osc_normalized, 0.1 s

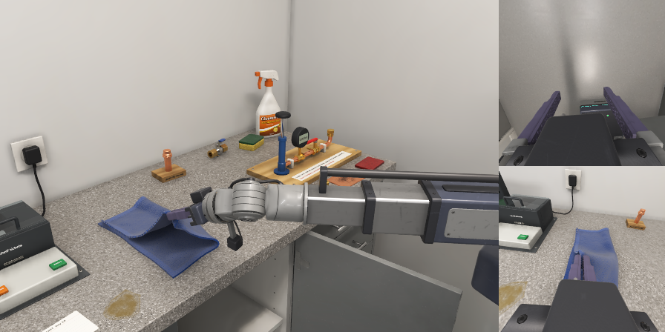R 398 -836 1030, 6 -89 -44, -100 -6 -1, 3. L 793 169 899, 0 0 -100, 0 -100 0, 80. Camera 892 -152 1513, -67 -62 -40, -68 73 -1

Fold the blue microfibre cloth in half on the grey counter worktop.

[0.027, 0.038, -0.084, 0.105, 0.005, -0.012, 1.00, 0.003, -0.002, -0.002, 0.000, 0.000, 0.000, -1.00]
